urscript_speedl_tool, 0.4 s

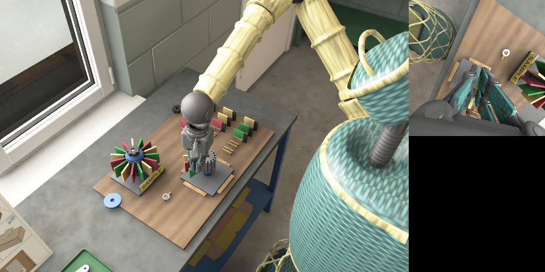R -19 875 711, -1 100 1, -92 -1 39, 6. Camera 1046, 0 73 69, 100 0 0

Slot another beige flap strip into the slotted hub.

speedl(in_tool([0.004, 0.000, 0.009, 0.00, 0.01, 0.00]), a=5)
rq_move(255)
